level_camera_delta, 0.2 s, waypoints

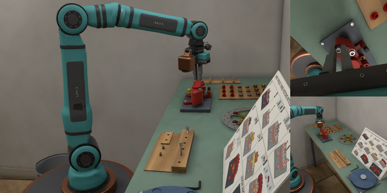R 217 405 1399, 0 100 0, 82 0 -58, 12. Camera 505, -3 32 95, 100 9 0

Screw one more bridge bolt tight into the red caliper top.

R500500500500504500488
